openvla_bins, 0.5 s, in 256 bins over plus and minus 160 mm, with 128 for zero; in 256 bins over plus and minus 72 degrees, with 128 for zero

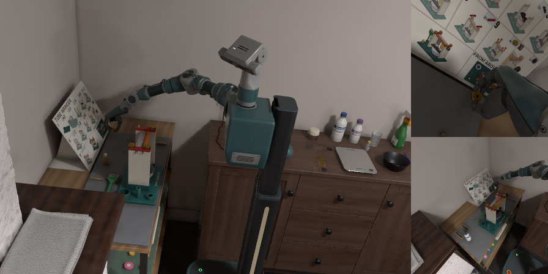R -482 -43 2143, -11 85 52, -99 -14 2, 18, tips 15 29 124, 24 62 125, 6 62 125, -10 42 57, -21 40 52. Base. Camera 1194, 10 -85 -52

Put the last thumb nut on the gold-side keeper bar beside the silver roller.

150 107 67 136 93 106 11 128 128 128 128 128 128 128 128 128 128 129 127 128 129 127 128 128 128
